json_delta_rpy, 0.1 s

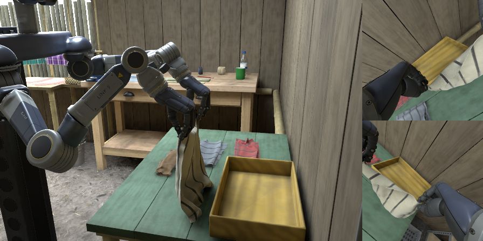R 601 -135 283, -1 6 -100, 98 20 1, 0, tips 17 43 124, 26 52 126, 3 46 125, -13 47 122, -28 49 110. L 599 90 266, 0 -5 -100, -100 9 0, 0, tips 15 -39 125, 22 -53 126, 4 -50 125, -12 -47 122, -28 -49 110. Base. Camera 816 -923 580, -25 92 -30, 97 26 -2

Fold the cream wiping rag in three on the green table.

{"right": {"position": {"x": -5.6, "y": 0.0, "z": -4.2}, "grip": 0.01}, "left": {"position": {"x": -5.8, "y": 0.0, "z": -3.7}}}
